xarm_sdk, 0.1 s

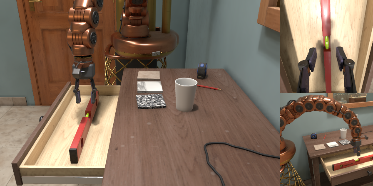R 682 -168 810, 11 0 -99, 0 -100 0, 42. Camera 1562 37 1230, -91 -1 -41, -1 100 0
arm.set_servo_cartesian([682.2, -168.1, 809.6, 179.8, -6.4, 0.1])
arm.set_gripper_position(370)

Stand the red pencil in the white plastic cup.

arm.set_servo_cartesian([678.2, -150.0, 857.3, 179.9, -5.9, 2.5])
